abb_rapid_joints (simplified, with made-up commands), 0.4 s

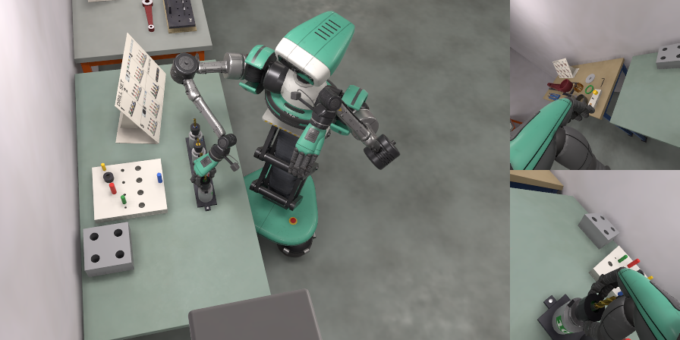R joints 114 49 -120 121 -123 81 -70, 470 -191 134, 1 0 -100, 84 -54 1, 32, tips 12 21 124, 24 69 125, 6 67 124, -10 42 57, -22 41 52. L joints 120 37 -58 92 81 -115 50, 436 153 539, 0 0 -100, -100 0 0, 96, tips 15 12 123, 21 -106 124, 4 -106 125, -13 -107 122, -28 -104 102. Torso joints 312. Base. Camera 1299 337 1834, -49 -19 -85, -47 88 8
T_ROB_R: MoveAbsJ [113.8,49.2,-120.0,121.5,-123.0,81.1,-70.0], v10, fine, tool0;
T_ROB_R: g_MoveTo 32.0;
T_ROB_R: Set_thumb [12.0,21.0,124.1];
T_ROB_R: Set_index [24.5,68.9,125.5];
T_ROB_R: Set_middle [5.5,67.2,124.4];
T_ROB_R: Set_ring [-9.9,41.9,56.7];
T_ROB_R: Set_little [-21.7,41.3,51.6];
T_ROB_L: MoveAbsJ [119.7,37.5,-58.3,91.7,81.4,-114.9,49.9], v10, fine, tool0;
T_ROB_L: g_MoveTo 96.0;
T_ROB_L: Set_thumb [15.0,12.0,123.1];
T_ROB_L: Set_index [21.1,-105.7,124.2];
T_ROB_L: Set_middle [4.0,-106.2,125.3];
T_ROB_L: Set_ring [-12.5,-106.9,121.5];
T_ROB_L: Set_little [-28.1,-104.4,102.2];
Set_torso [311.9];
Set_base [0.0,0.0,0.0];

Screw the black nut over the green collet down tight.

T_ROB_R: MoveAbsJ [110.6,41.5,-116.9,114.5,-115.1,92.7,-53.5], v80, fine, tool0;
T_ROB_R: g_MoveTo 17.2;
T_ROB_R: Set_thumb [22.9,63.5,106.0];
T_ROB_R: Set_index [20.3,44.7,117.4];
T_ROB_R: Set_middle [5.3,48.4,116.4];
T_ROB_R: Set_ring [-10.0,42.7,55.9];
T_ROB_R: Set_little [-21.5,41.8,51.1];
T_ROB_L: MoveAbsJ [119.7,37.4,-58.3,91.5,81.3,-114.9,49.8], v10, fine, tool0;
Set_base [0.0,0.1,0.0];
